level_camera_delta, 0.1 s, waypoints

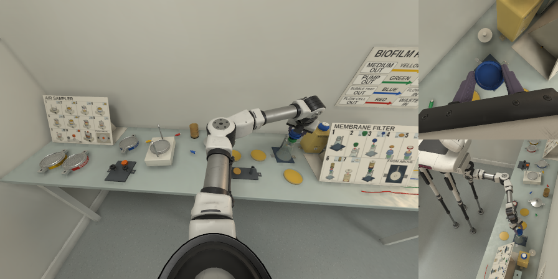R 447 451 556, 31 86 41, 79 1 -61, 50. Base. Camera 647, 0 67 74, 100 0 0

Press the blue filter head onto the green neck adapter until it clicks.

R500497500500500500517 B500500500
